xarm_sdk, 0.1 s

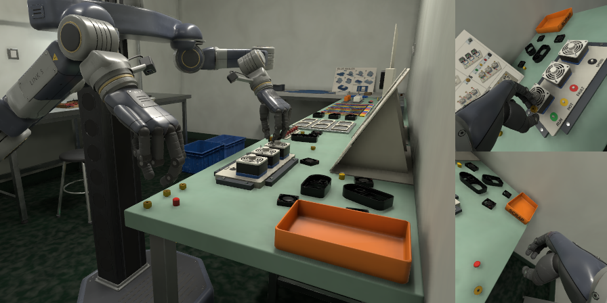R 450 -415 100, 0 0 -100, 100 0 0, 23, tips 15 28 124, 24 66 126, 6 66 125, -10 40 66, -22 39 59. L 461 86 69, -1 0 -100, -92 38 1, 17, tips 15 -31 124, 24 -63 126, 7 -63 125, -10 -40 66, -21 -39 60. Base. Camera 775 -791 267, -45 85 -26, 88 47 0
right.set_servo_cartesian([450.1, -414.9, 100.0, -179.8, 0.1, 90.0])
right.set_gripper_position(207)
right.move_thumb(15.2, 27.7, 124.3)
right.move_index(23.9, 66.2, 125.6)
right.move_middle(6.4, 65.8, 125.5)
right.move_ring(-9.7, 40.4, 66.1)
right.move_little(-21.7, 39.4, 59.2)
left.set_servo_cartesian([461.3, 85.7, 69.1, 179.6, 0.0, -112.5])
left.set_gripper_position(151)
left.move_thumb(15.1, -30.9, 123.8)
left.move_index(24.1, -63.3, 125.6)
left.move_middle(6.5, -62.7, 125.1)
left.move_ring(-9.6, -40.0, 66.0)
left.move_little(-21.2, -39.1, 59.8)
base.move(0.0, 0.0, 0.0)

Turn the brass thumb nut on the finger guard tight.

right.set_servo_cartesian([450.2, -415.1, 99.9, -179.8, 0.1, 90.0])
right.move_thumb(14.9, 27.6, 124.3)
right.move_index(23.7, 66.3, 125.3)
right.move_middle(6.4, 66.3, 125.4)
right.move_ring(-9.7, 40.4, 66.5)
right.move_little(-21.4, 38.9, 60.1)
left.set_servo_cartesian([461.9, 84.0, 69.8, 179.9, 0.1, -88.3])
left.set_gripper_position(150)
left.move_thumb(15.2, -30.7, 123.9)
left.move_index(24.1, -63.0, 125.6)
left.move_middle(6.5, -62.8, 125.1)
left.move_ring(-9.6, -40.1, 65.7)
left.move_little(-21.0, -39.1, 59.8)
base.move(-0.1, 0.1, 0.0)
